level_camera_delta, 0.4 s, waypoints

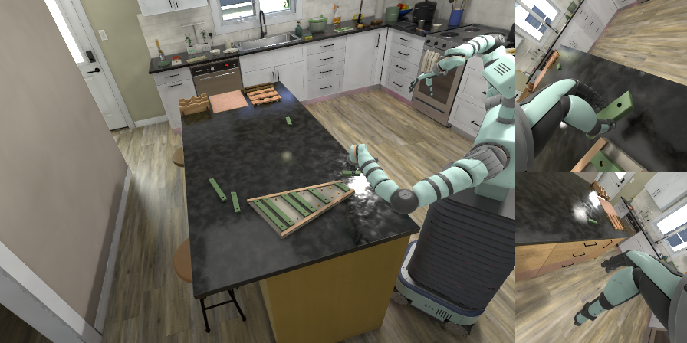R 724 634 1327, 0 100 0, -63 0 77, 81, tips 13 -10 103, 18 89 104, 3 90 105. L 359 911 1107, 0 100 0, 5 0 -100, 22, tips 12 -21 105, 18 -55 106, 3 -56 105. Base. Camera 976, -7 61 79, 99 12 0

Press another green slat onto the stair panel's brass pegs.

R500500500500500500500 L476500482500442500485t502488497i500508498m500503499 B499500500
